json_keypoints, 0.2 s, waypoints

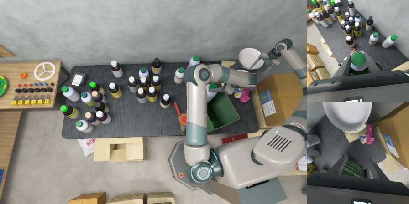R 568 -502 1155, -10 15 -98, -84 -55 0, 80. L 506 -78 1256, 36 37 -86, 73 -69 1, 53. Base. Camera 171 417 2279, 32 -7 -95, -28 -96 -2
{"right": {"points": [579.6, -519.6, 1273.6, 609.6, -474.6, 1155.4, 526.1, -529.3, 1155.6]}, "left": {"points": [463.0, -122.7, 1358.6, 532.5, -102.8, 1256.2, 479.7, -52.8, 1255.8]}, "base": [0.0, 0.0, 0.000]}

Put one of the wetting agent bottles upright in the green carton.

{"right": {"points": [578.8, -520.1, 1274.6, 608.8, -475.1, 1156.4, 525.3, -529.9, 1156.5]}, "left": {"points": [463.7, -119.9, 1292.5, 529.3, -97.5, 1189.6, 484.1, -54.0, 1189.4]}, "base": [0.1, 0.2, 0.000]}
